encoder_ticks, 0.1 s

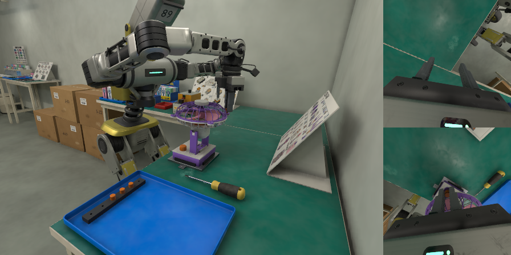R joints 111 1 -99 74 112 -87 19, 439 62 206, 0 1 -100, 79 -61 0, 12. L joints 90 85 -68 133 -75 106 -18, 287 315 201, 0 -1 -100, -93 -37 0, 61. Torso joints 324. Base. Camera 769 -602 375, -57 75 -33, 79 61 3
3306,2057,920,2894,3326,1056,2262,12,3068,3011,1279,3562,1200,3249,1844,61,324,0,0,2048

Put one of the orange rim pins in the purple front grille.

3306,2057,919,2895,3326,1057,2263,27,3068,3011,1279,3561,1200,3249,1844,61,324,0,0,2048
